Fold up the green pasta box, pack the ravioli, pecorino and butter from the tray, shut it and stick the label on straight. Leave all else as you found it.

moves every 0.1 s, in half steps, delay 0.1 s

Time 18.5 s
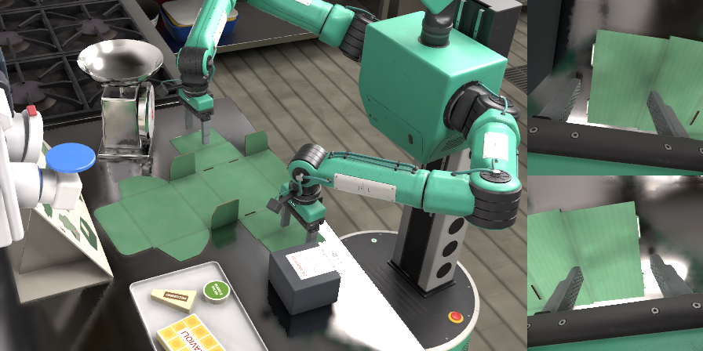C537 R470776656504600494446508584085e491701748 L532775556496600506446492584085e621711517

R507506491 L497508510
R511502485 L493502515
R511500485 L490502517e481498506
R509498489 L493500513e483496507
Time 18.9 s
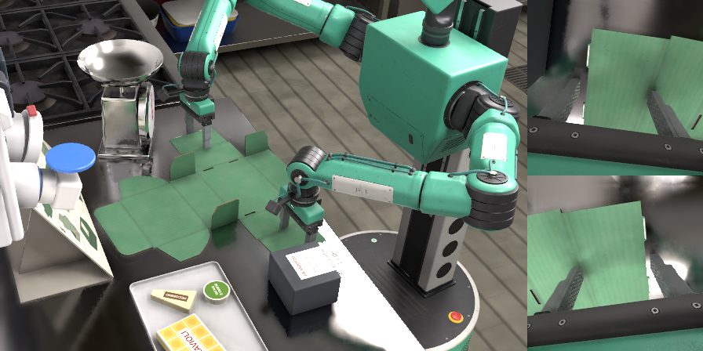C537 R471777654504600494446507584085e491700746 L532777557496600506446493584085e619712518

R507496493 L497496510
R505490494 L497490508
R506478495 L497478508
R509466493 L497466510
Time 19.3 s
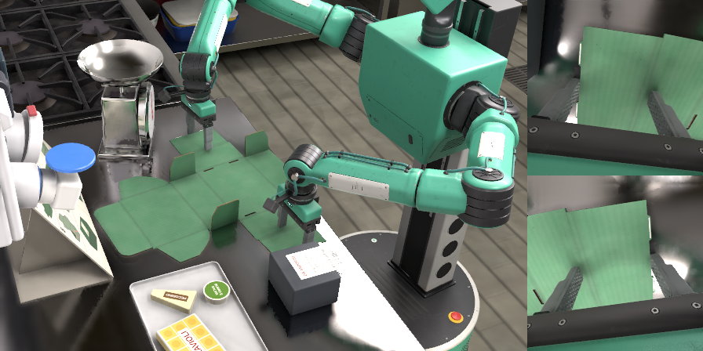C537 R471777653504600495446506584086e491700745 L531777558497600505446494584086e617710519

R513456485 L492456517
R516450477 L488450525
R521450468 L481450532
R525456464e500478472 L479456538e471478516
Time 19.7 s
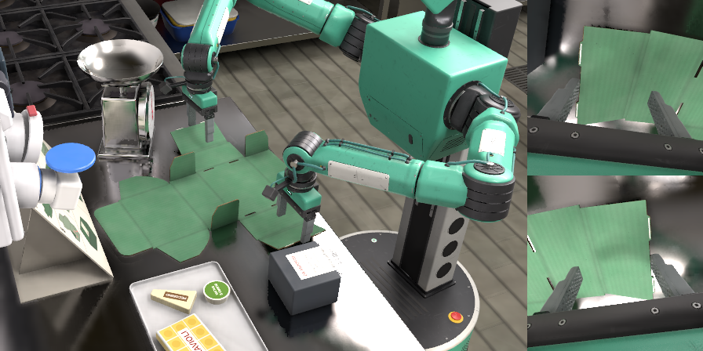C537 R472769652503600495446506584086e492697744 L530768560497600505446494584087e616707520

R519474471e500486480 L483476531
Re499498492
hold
L497504506
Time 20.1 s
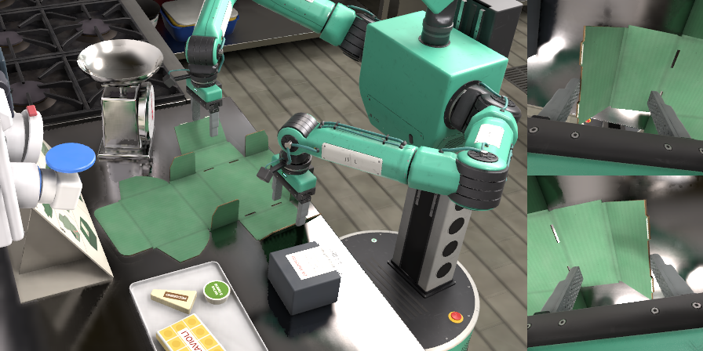C537 R475762647503600495447506584085e492693740 L527762565497600505446494584086e612703522

R502506498 L500506502
R490512517 L512512483
R479524536 L523524464
R479546538 L525546462
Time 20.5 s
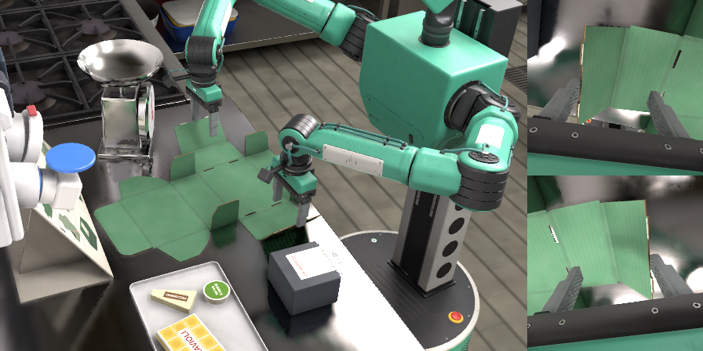C537 R474763649503600495446506584085e492694742 L528763563496600505446494584085e614704521

R487562529 L522562476
R499548506 L506550497e496520498
R509518487500500500495e494502479 L493520513500500500495
R516486479e498484476 L488484523
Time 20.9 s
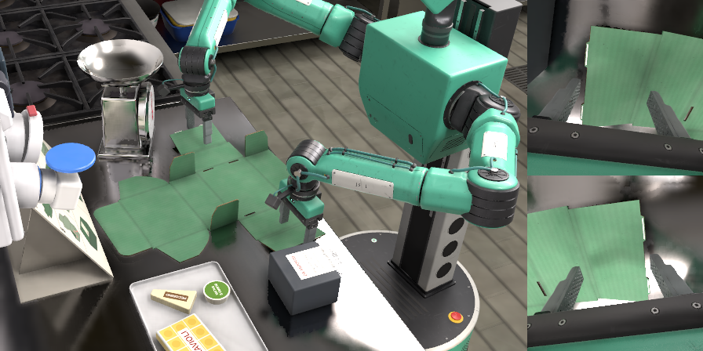C537 R471774654504600494446508584085e491700746 L531774558496600506446492584085e619710518

R520464476498500500473 L488464527502500502474
R523460470 L483460531
R530476460494498495460 L478476542506502503460
R512486475496500498464 L484486521504500500463
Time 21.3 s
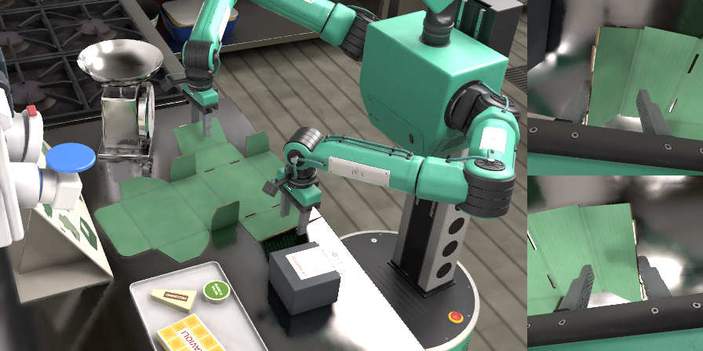C537 R474767651503600495446506584056e492696743 L529767562496600505446494584057e615706520

R509484487496500498481 L491488513502500502480
R511482491498500500500 L497482510
R509482493 L499482510500500500500
L499488506
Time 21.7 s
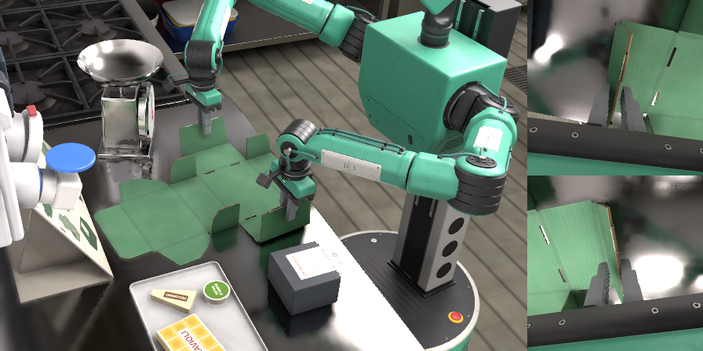C537 R475765647504600494446507584015e492695741 L527765565496600506446493584015e613705521

R502496500
hold
R502498500500500500485 L502498502500500502485
hold
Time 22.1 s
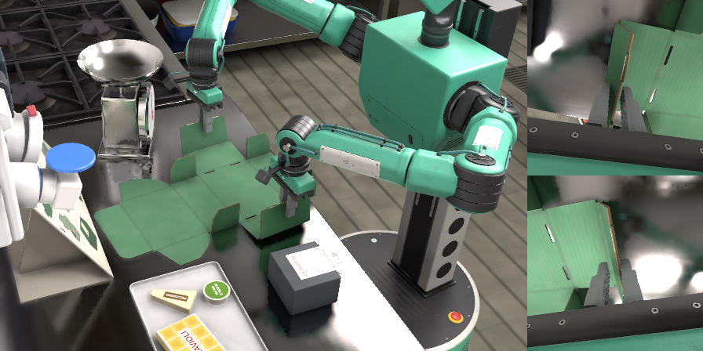C537 R476764646504600494446507584015e492694741 L526763565497600506446493584015e612704522

hold
hold
hold
hold
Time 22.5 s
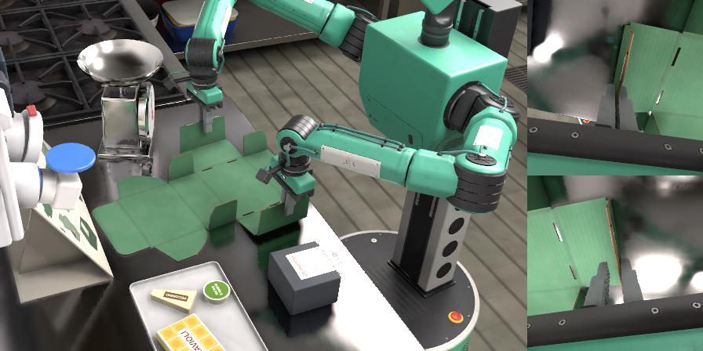C537 R476763646504600494446507584015e492694741 L527763565496600506446493584002e612704522

hold
hold
R504496496 L500496504
R507484493500500500500 L497484508502500500500
